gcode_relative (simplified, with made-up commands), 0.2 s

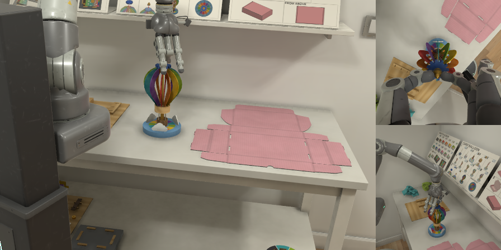R 586 30 278, 1 0 -100, -62 -78 0, 13, tips 0 -21 158, 30 104 173, 0 15 160, -30 95 176. Base. Camera -609 -752 666, 80 45 -41, 51 -86 5

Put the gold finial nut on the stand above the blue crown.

G91 G1 X-0.9 Y0.4 Z0.0 A0.1 B-0.2 C-22.8 S0.3
